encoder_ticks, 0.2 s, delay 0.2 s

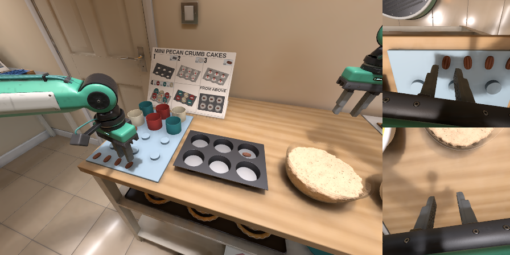R joints 133 70 -112 96 -74 106 -135, 520 -483 1014, 0 0 -100, 32 95 0, 36. L joints 120 49 -108 123 109 -84 42, 458 195 900, 0 0 -100, 48 88 0, 27. Torso joints 452. Base. Head -1 38. Camera 140 -3 1255, 79 -2 -62, -2 -100 0
3559,2840,771,3140,1206,3259,507,36,3410,2601,818,3452,3287,1096,2524,27,452,0,0,2048,2034,2479

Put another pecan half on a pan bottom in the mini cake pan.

3559,2840,771,3140,1206,3259,508,36,3375,2601,801,3465,3242,1124,2547,27,452,0,0,2048,2034,2479
